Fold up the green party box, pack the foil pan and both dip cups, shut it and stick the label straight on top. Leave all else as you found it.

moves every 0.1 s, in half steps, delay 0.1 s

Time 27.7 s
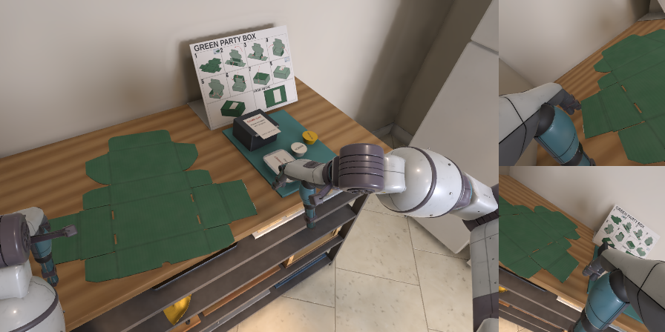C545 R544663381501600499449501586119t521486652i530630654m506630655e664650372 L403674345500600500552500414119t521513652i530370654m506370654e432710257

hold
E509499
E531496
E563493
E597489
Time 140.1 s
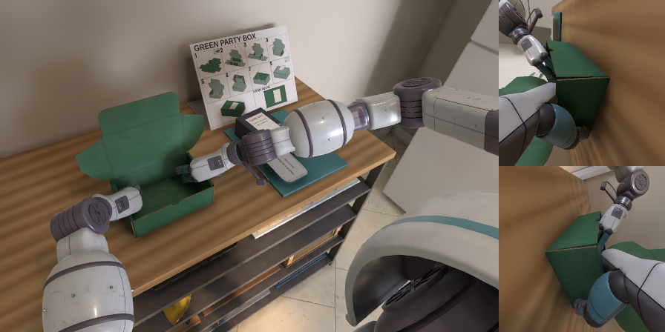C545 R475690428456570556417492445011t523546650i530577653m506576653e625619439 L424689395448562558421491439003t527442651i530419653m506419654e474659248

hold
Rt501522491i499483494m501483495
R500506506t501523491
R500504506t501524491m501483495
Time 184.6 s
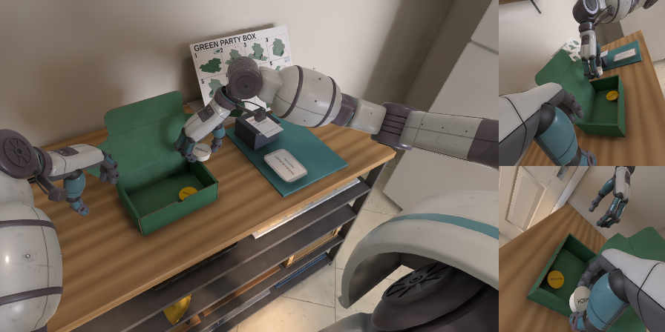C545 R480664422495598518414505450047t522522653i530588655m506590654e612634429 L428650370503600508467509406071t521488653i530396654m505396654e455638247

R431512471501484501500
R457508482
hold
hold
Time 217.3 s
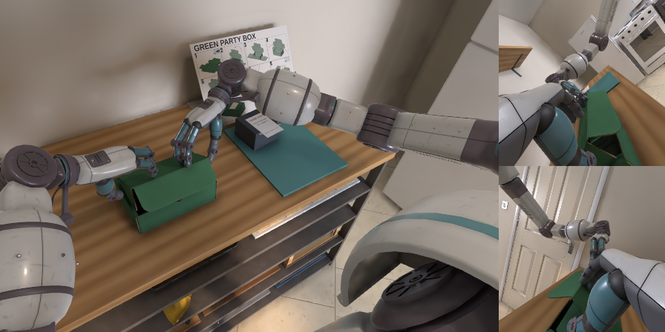C545 R481660412492585447436455437071t521512653i530604655m506603654e604634427 L446653382510591539431535436072t521488653i530396655m506396654e454636245

R500502500 L521478504484436491500e498472452
Rm500502500 L529488507487436491500e516512480
L534498510488436492500e527540498
L543512513490436493500e530552512
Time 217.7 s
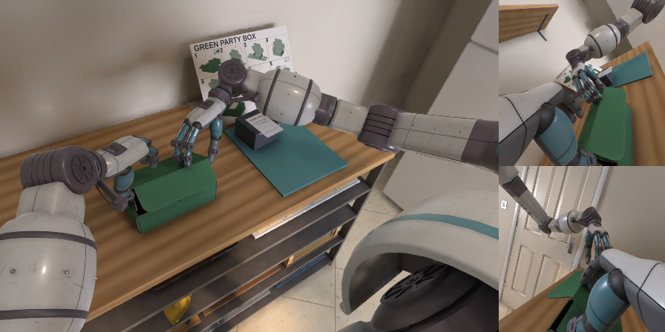C545 R481660411492585448436455438072t521512653i530604655m506604654e604634427 L450648383500596530471528409072t521488653i530396655m506396654e455633236

L543514518491436495500e534560531
L540520524491438495500e537570557
L536522528488444495500e537568578
L534528534486452495500
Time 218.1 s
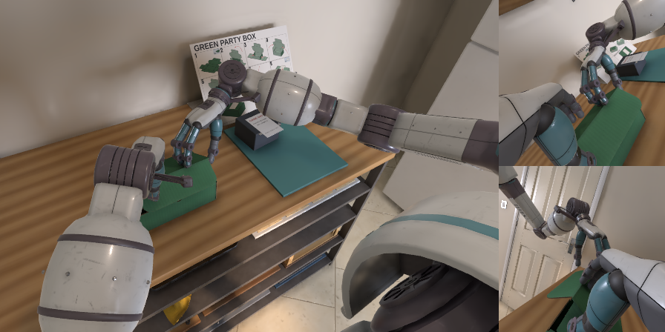C545 R481660411492585448436455438072t521512653i530604655m506604654e604634427 L459652386494598521518521404072t521488653i530396655m506396654e462645243

R500498503 L531528537486460495500
R503486514 L519520523490476496500
R505472530503502500500 L507506510
R483484550511516502500 L500498500499500501500
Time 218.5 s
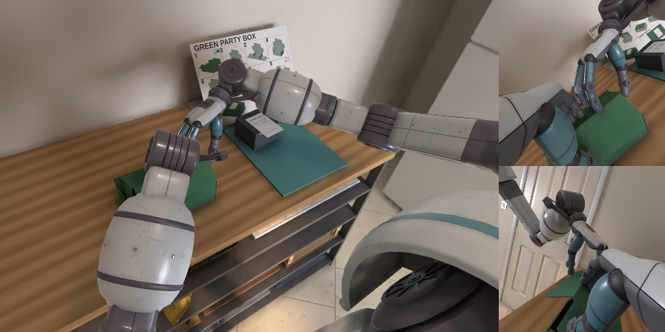C545 R482659413492585447436455438072t521512653i530605655m506605655e604633427 L464657392494599510545511412072t521488653i530396655m506396654e468656260

R457510564520528505500
R439526571526536508500e500488508
R429530573530538509500e495488506
R421546555530526503500e463486496
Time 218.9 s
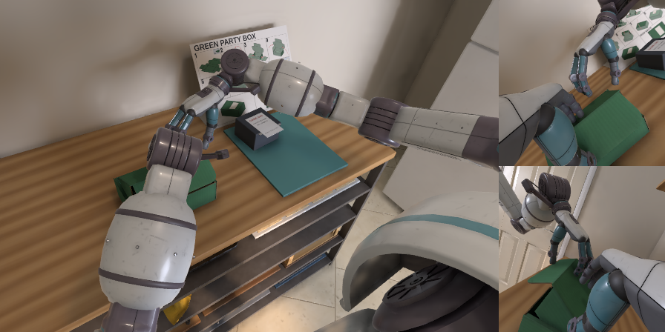C545 R473659426482590461427461445072t521512653i530604655m506605655e604629429 L465657391493599509545511412072t521488653i530395655m506396654e467655260

R415562530527512498500e429484483 L500502500
R422570507523506496500e430490476 Li501501500
R442570495517504497500 Li501502500
R467568486510502498500
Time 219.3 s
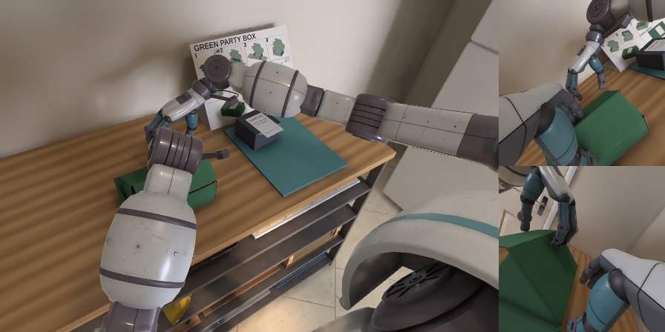C545 R457672435479596480420471448072t521512653i530604655m506605655e592626426 L464657392493599509545511412072t521488653i530395655m506396654e467655261

R484564479 L501504501501500501500
R495542485 L496516510510500507500
L488526519517500511500
L485530522513500509500
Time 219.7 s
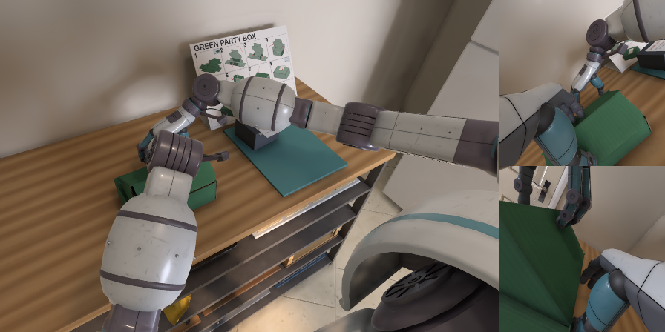C545 R452684432479597484419474447072t521512653i530604655m506605655e587630421 L464658393491599512545515412072t521489653i530396654m506396654e468656259

L484528523503500503500i499501500
L485526522497500497500
L486524517496500496500t500497501i499500500
L492524509496500499500
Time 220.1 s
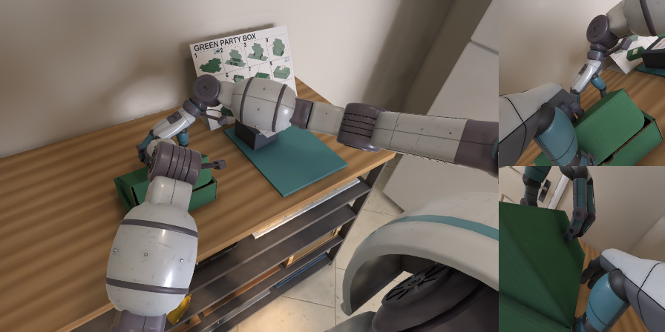C545 R452684432479597485419474447072t521512653i530604655m506605655e587630421 L461663397489598517545520413074t521491653i530396654m506396654e471659259

L497522503496500499500t501495501
L501520499493500496500
L503520497488500492500t500494500i501501501
L503516500480500487500
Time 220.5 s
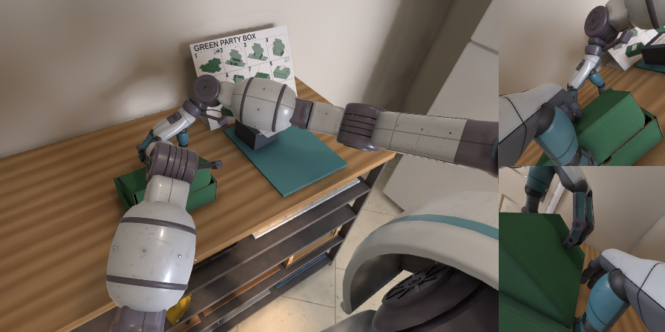C545 R452684432479597485419474447072t521512653i530604655m506605655e587630421 L460667398490599514545517412074t522490654i529396654m506395654e471659260

L504514501474500481500t500496500
L506512503474500481500
R499498501 L506514500477500484500m500502501
R502482507 L504514498481502488500
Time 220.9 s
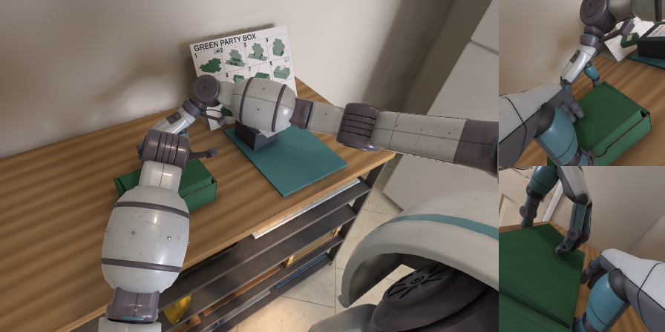C545 R452684432479597485419474447072t521512653i530604655m506605655e587630421 L461669397501600499546499411072t522487654i529395655m506395654e469657268

R505460513 L503512497486502492500t499502499
R506438520 L503512497491500495500m501501500
R516428523500502500500e524470530 L503514497
R551426531501510501500e571480547 Li500501499
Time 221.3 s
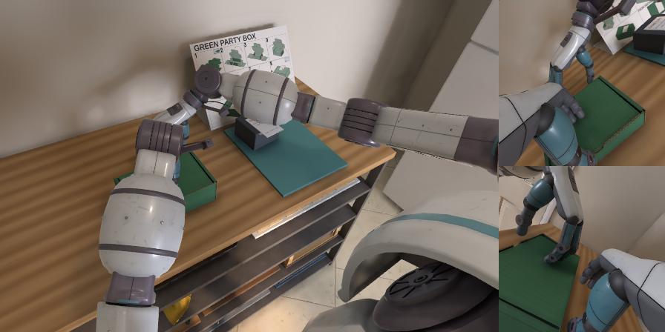C545 R453676435479597485419474447072t521512653i530604655m506605655e588627424 L462671397507599490545488412071t521487653i530396655m506396655e467656273

R586428537504516501500 Lt500501500
R605432535503518503500
R605428535503518503500
R603430533501518501500e622478537
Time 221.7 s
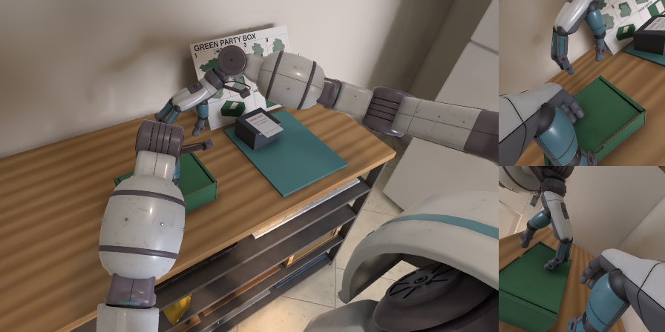C545 R468660442477597490414475455072t521512653i530604655m506605655e609624434 L462671397507599491545489412072t521488653i530395654m506396654e468656272

R594432531501518501500 Lm500500501
R559460519
R519486509
R496502502
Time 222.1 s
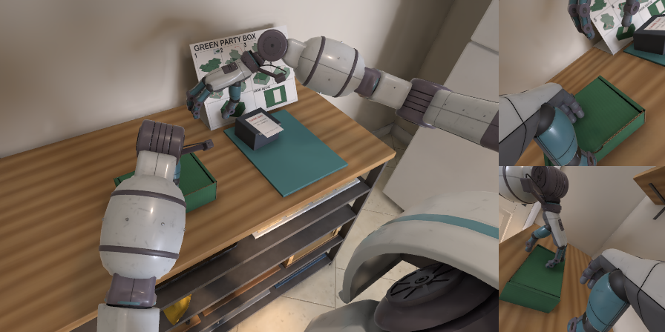C545 R488647448474596495410474465072t521512653i530604655m506605655e631620440 L462671397507599491546489412072t521488653i530396654m506395654e468656272

hold
R497500500500500500500
Li499500501
R524502503500514506500t500504500i500496500m500496500 L501498496
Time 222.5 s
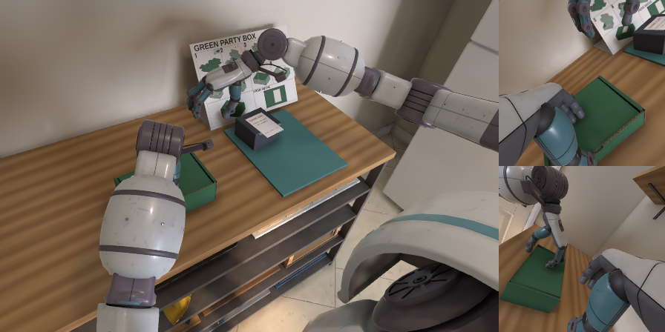C545 R487648448475597494410474465072t521512653i530604655m506605655e631620440 L462671397507599491545488412071t521488653i530397654m506396654e468656272

R567508508502536515500t500507500i500493500m500493500 L503474494i499500501
R601512506504550523500t500510500i500490500m500490500 L500454492500506497500m500501501
R612508503505552527500t500511500i500490500m500490500 L493446493504518498500i500499499
R600510498505548524500t500510500i500489500m500489500 L483462492508526497500m500500499
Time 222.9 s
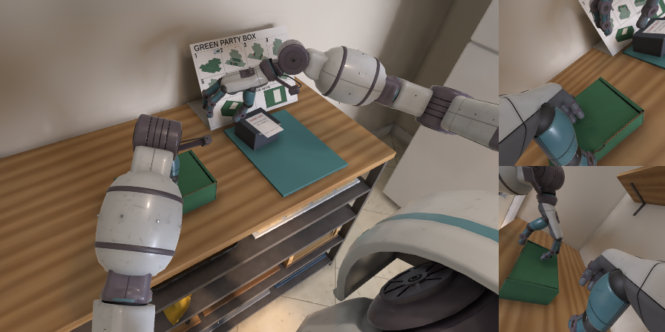C545 R499649449466594503407466486059t522519653i530597655m506598655e652624437 L462666396508599490544488411071t521488653i529397655m506396655e466655273

R582512497504542520500t500509500i500489500m500489500e609534448 L471480493511532497500
R566512499503536517500t500507500i500495500m500495500e587540445 L464490494513534495500
R567514502503538517500t500502500i500496500m500496500e576548437 L460490496515536495500
R578518504503542517500t500503500e578550428 L463490496515540495500
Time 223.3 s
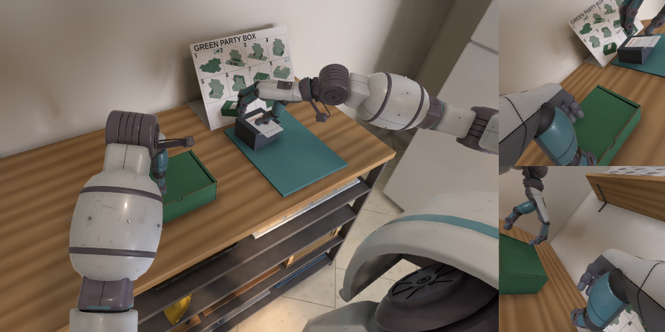C545 R518650450455587519413452514035t522530653i530585655m506585655e677631427 L457660395508600496522494403072t521488653i529396654m506396654e462650268

R586514504504546520500t500501499i500497499e577546424 L462484494517544497500
R591514503505548521500t499500500i500499500e574544418 L459482494518546495500
R591516503505548521500t500501500i500501500e565542418 L457488493518546495500
R571526509505544518500e541550421 L453486495518548495500
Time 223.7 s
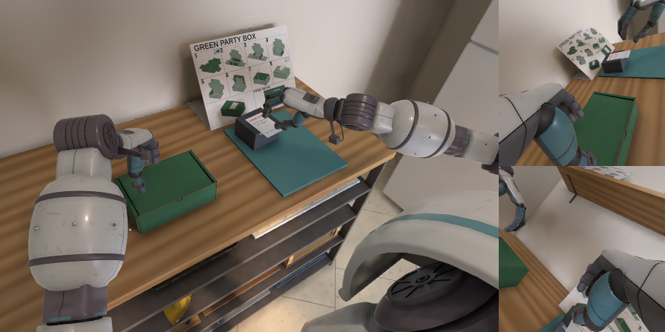C545 R535652451451580536430440538031t522532653i530582654m506583655e694640411 L449656394511599506489507401072t521488653i529396654m506396654e459646264

R542544517503536514500e507568422 L450484495518552495500
R511560527505526510500e475578430 L448482498521554495500
R486576533503518506500e457574443 L449486496520556496500
R481562526500512503500 L449484496518554495500
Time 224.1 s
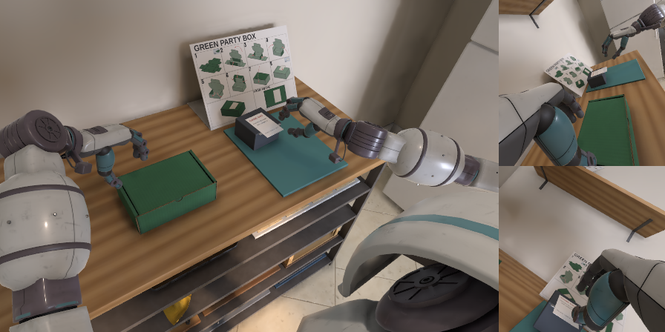C545 R546659454453573550449431552030t522533653i530583654m506583655e697652395 L439652393518597515453522415072t521488653i529396654m506396654e456643269

R489528512 L448480498518554495500
L465490497514542497500
L487494499
hold
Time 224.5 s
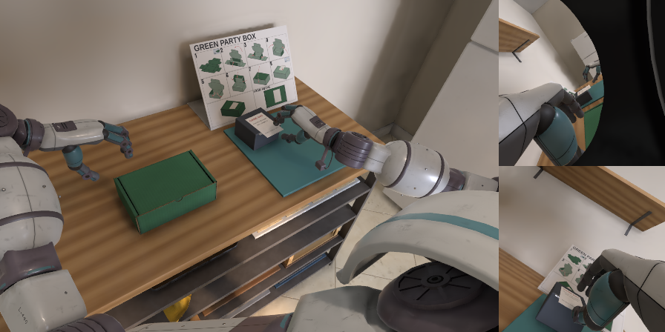C545 R543666458455572553453431555030t522533653i530583654m506583655e692659390 L429649393528594521427535442072t521488653i529396654m506396654e452636283

L501500499
L499502499499500501500
hold
R496506504t500501500i500499500m500498500
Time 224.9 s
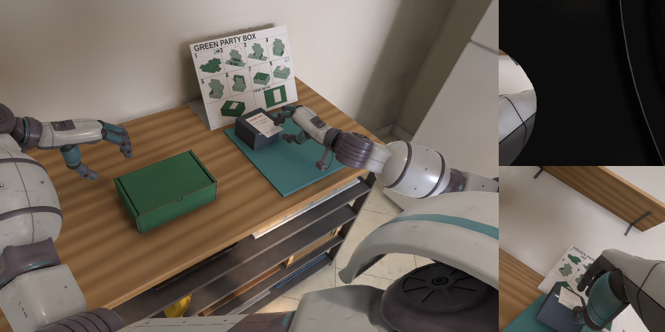C545 R543666458455572553453431555030t522533653i530583654m506583655e692659390 L429649392528594520425535443072t521488653i529396654m506396654e452636283

R482522519t500504500i500496500m500495500
R471536531m500495500
R474536531t500504500i500496500m500495500 L500502500
R481522523t500503500i500496500m500495500
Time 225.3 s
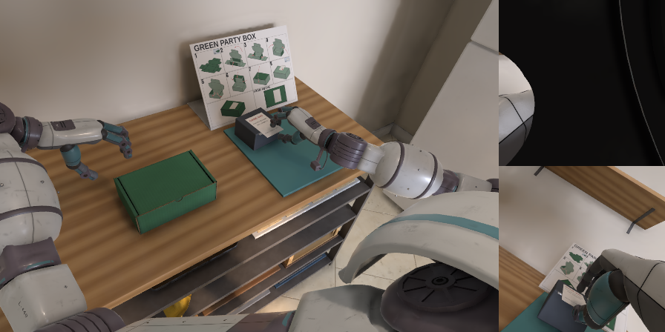C545 R540671461455572553453431555024t522536653i530580654m506579655e688661390 L429649392528594520425534443072t521488653i529396654m506396654e452636283

R489512515t500503500i500496500m500495500
R495506506t500504500i500495500m500494500
R499504501i500495500m500494500
Rt499504500i500495500m500494500
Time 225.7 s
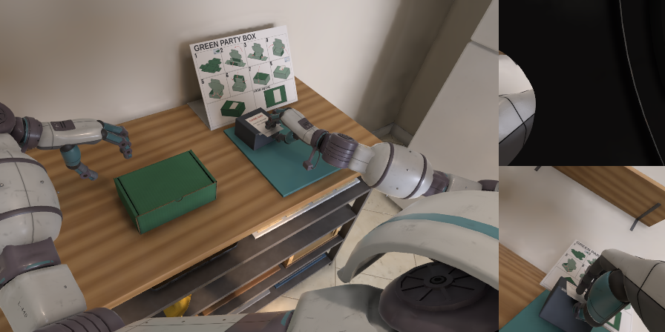C545 R537674465455572552453431555014t522540653i530575655m506573655e684663391 L429649392528594520425534443072t521488653i529396654m506396654e452636283

Rt499504500i500495500m500499499
Rt500499500i500495500
R499502501i500495500
Rt500504499i500499499m500498499
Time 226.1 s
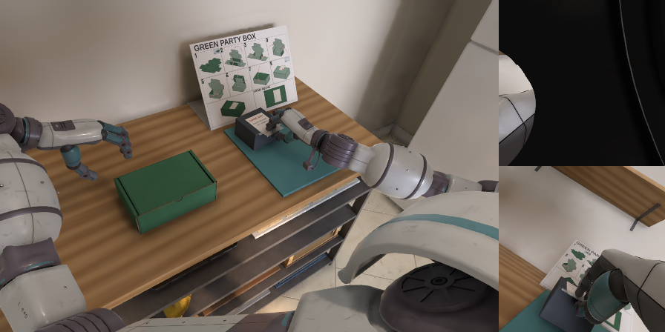C545 R537674465455572553453431555008t521542653i530569655m506571655e684663390 L429649392528594520425534443072t521488653i529396654m506396654e452636283

Rt501511497i500497498m500496499
Rt501517495i500494497m500495498
Ri500492497m500494498
Rt501510497i500491497m501493497
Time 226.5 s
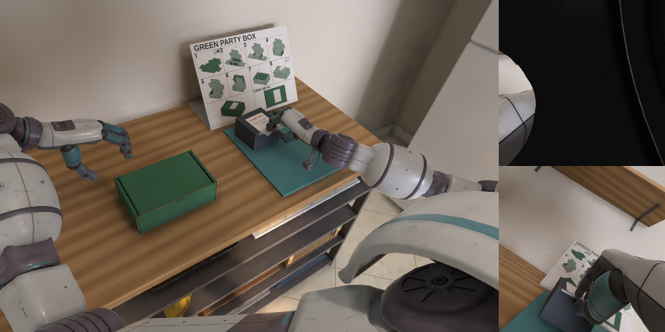C545 R537674465455572553453430554003t521547652i530569654m506570655e684663390 L429649392528594520425534443072t521488653i529396654m506396654e452636283

Rt501507498
hold
hold
R505498494t501508498
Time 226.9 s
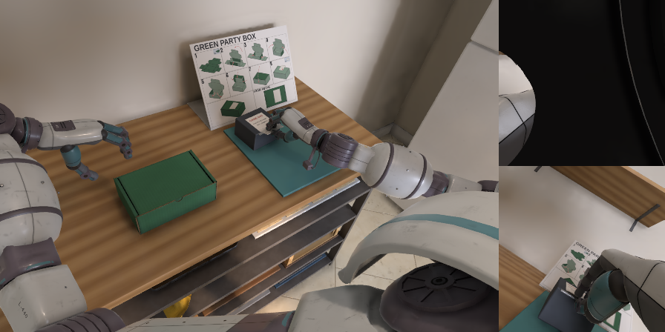C545 R537674465455572553453430554000t522548652i530568654m506569654e684663390 L429649392528594520425534443072t521488653i529396654m506396654e452636283

R512490487e517488505 L500502508
R523478472e530484503 L514518546
R534468458i499490497m500494498e542480496 L528532578
R545460449t501507498i499493497e551476490 L525524561
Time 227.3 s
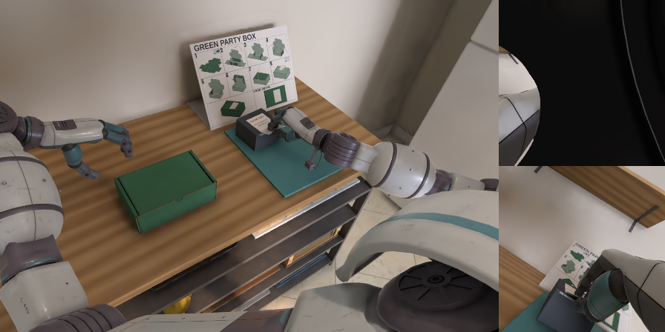C545 R538671463455572553453430555000t522549652i530566654m506567653e687662391 L429651396528594520426535443072t521488653i529396654m506396654e452636287

R546450450e552472491 L508504524
R548450443t501509497i500493497e556468492
R538448439e545474493 L498504496
R485456442503502500500e486514495
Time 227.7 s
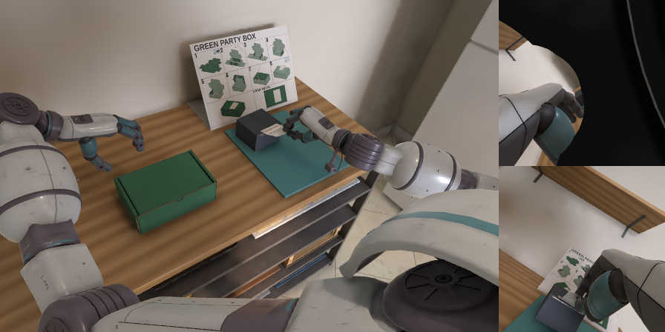C545 R549662451455572552453431555000t522549652i530565653m506565653e699656388 L433654404528594520425534443072t521488653i529396654m506396654e454637293

R427470449504502501500e418556494
R395478451503504503500e378576493
R388478450503504503500e368572489
R389476449503502503500e366564485
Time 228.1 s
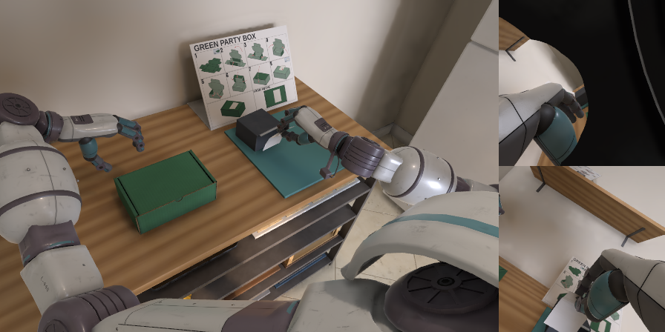C545 R538654440455570555455429554000t522549652i530565653m506565653e686665387 L433654404528594520425534443072t521488653i529396654m506396654e454637293

R391474447504502504500e365552481
R393478447504502504500e369542476
R396482450504502504500e376534472
R399496453503502503500e386528467
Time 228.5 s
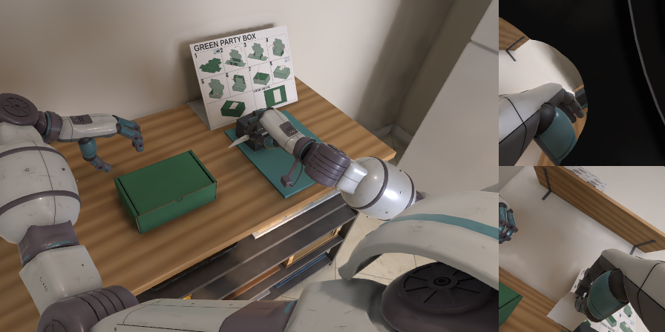C545 R514648428454568558458426553000t522549652i530565653m506565653e656677383 L432653404528594520425534443072t521488653i529396654m506396654e454637293

R401504454503502503500e395520465
R405506455503504503500e403514464
R406506454504502504500e405508464
R406508454504502504500e408506464
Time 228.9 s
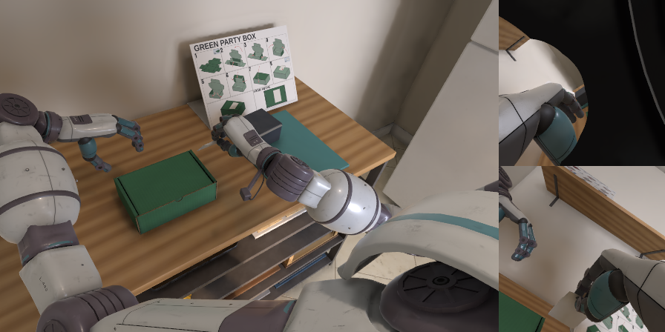C545 R492648419455565561461424552000t522549652i530565653m506565653e632681375 L432654404528594520425534443072t521488653i529396654m506396654e454637293

R405508455503502503500e410500465
R404506457503502503500e411494466
R412504459503502503500e420490469
R448506473
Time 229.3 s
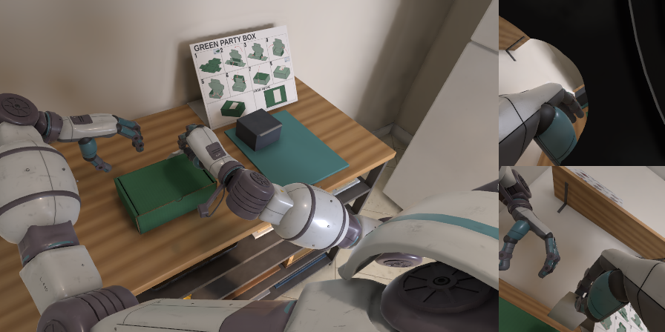C545 R471649409455562564464422551000t522549652i530565653m506565653e612681367 L432654404528594520425534443072t521488653i529396654m506396654e454637293

R483500489m500496498
hold
hold
hold
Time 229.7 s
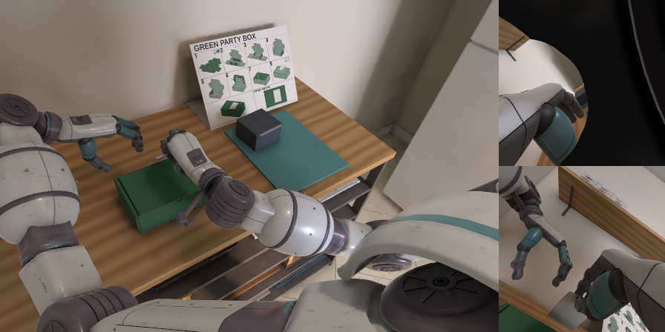C545 R464650405455562564464421551000t522549652i530565653m506565653e605681365 L432654404528594520425534443072t521488653i529396654m506396654e454637293

hold
hold
L499500499
R501500501
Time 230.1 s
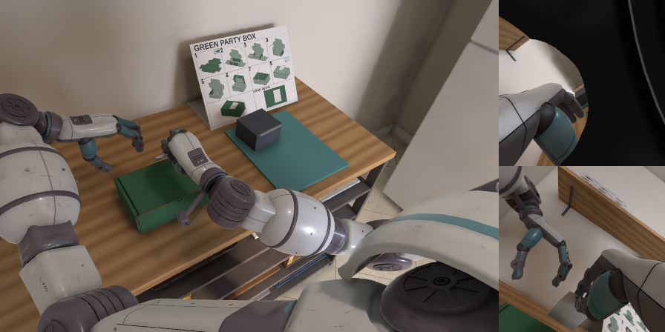C545 R464650405455562564464421551000t522549652i530565653m506565653e606681365 L432654404528594520425534443072t521488653i529396654m506396654e454637293

hold
hold
hold
R498534490503498497500 L523502516
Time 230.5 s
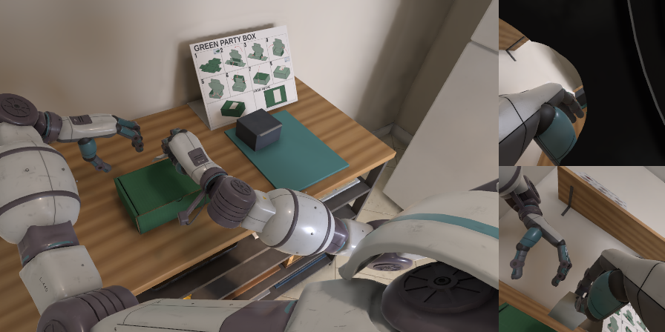C545 R464650406455562564464421551000t522549652i530565653m506565653e606681365 L432654404528594520425534443072t521488653i529396654m506396654e454637293

R498562482504498496500 L551504534
R506564479 L572510548
R513544480e524510489 L580510552
R514534483 L584524551
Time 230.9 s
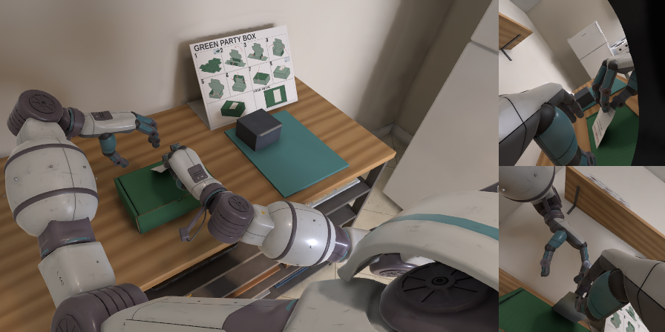C545 R465661402455562565462421549000t522549652i530565653m506565653e609683362 L444655412528594520425534443072t521488653i529396654m506396654e457640296

R509530487 L581540548
R507532487 L577550544
R507534487 L566554537
R505522491 L540538524
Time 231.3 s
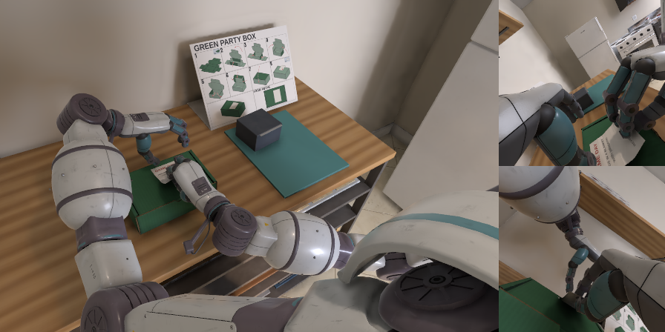C545 R467668399455562565462421549000t522549652i530565653m506565653e613684360 L461664422528594520425534443072t521488653i529396654m506396654e464647300

hold
hold
R500504500 L500502497
hold
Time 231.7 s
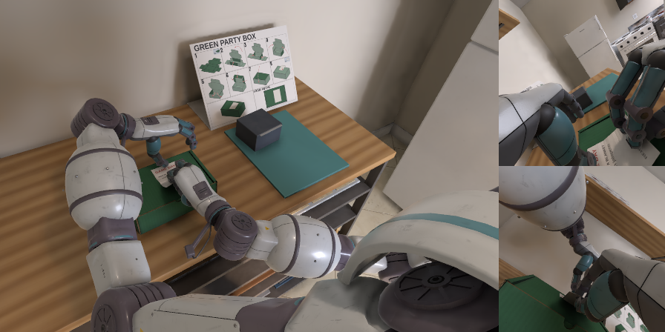C545 R468670398455562565462421549000t522549652i530565653m506565653e614684359 L464667424528594520425534443072t521488653i529396654m506396654e467649302

hold
R500498500 L500498500
R500498500 L501498501
hold
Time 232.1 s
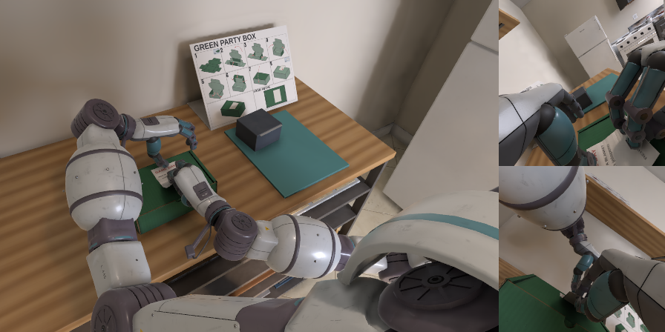C545 R468670398455562565462421549000t522549652i530565653m506565653e615685359 L464667424528594520425534443072t521488653i529396654m506396654e467649302

hold
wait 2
L500504500
Rt502508498i499493498m500495498 L500506500
L500508500
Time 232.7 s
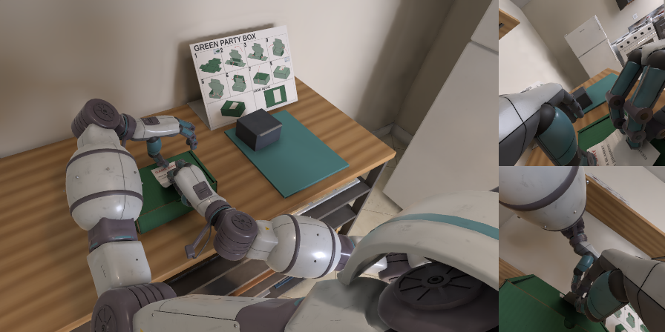C545 R468669398455562565462421549000t522549652i530565653m506565653e614685359 L464667424528594520425534443072t521488653i529396654m506396654e467649302

L500506500
Rt502510497m501495497 L500508500
hold
R500500500
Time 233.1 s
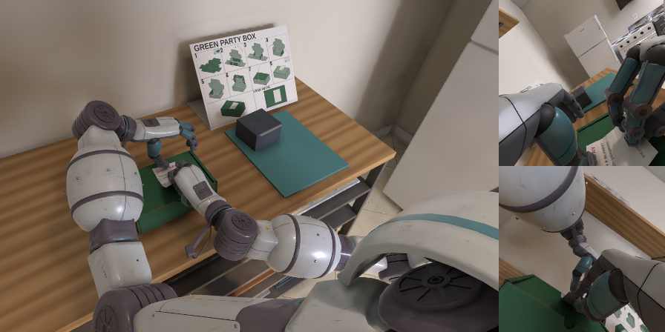C545 R468669398455562565462421549000t522548652i530565654m506564653e614685359 L464668424528594520425534443071t521488653i529396654m506396654e467650302

hold
hold
R499498504488500492500t501505499i500496499m500498499 L500506500
R496496507475500482500t500499500i500499500m500499500e473494497 Lt500501501
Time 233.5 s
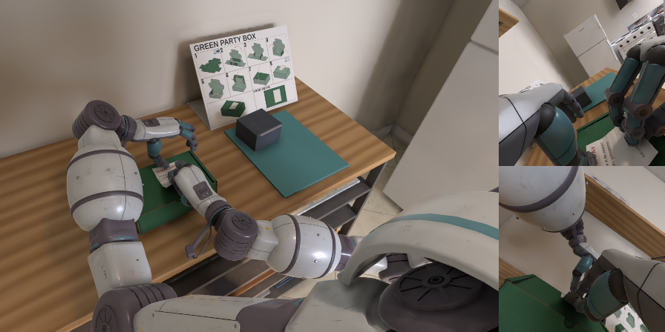C545 R468670398456563564462422550000t522548652i530565654m506564653e615685359 L464668424528594520425534443071t521487653i529396654m506396654e467649302

R495494509471500478500i500501500m500501500e463490498
R495498509471500478500e460490501 Lt500502501
R495500509470500480500t500499500i500502500m500502500e458484521
R493500507471500481500m500502500e459476544 L501508501t500503500
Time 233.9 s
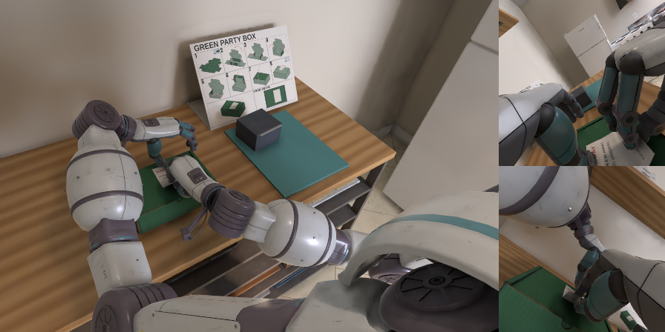C545 R467670399467581549451441564000t522547653i530566654m506565653e608683358 L464668424527594520425534443070t521487654i529396654m506396654e467649302

R490498510472500480500t500495500i500505500m500505500e458470554 L501508501
R492500509472500480500t500489500i500510500m500510501e457468555
R495502506475500482500t500488500i500510500m500510501e466470554
R499502501480500487500t500489500e476472549
